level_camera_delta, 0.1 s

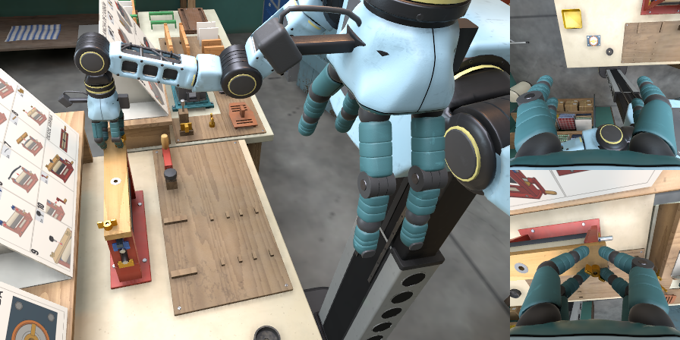R -295 623 727, 0 100 -1, -15 1 99, 12, tips 19 -15 130, 19 13 129, -19 15 131, -19 -14 131. L 97 218 232, 0 100 0, -22 0 98, 112, tips 19 66 131, 19 -66 131, -19 -66 131, -19 66 131. Base. Camera 1636, 5 69 72, 100 -7 0

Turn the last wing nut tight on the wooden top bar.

R502500510501563501488t499526484i500466475m500462472r500538472 L501500500500500500500
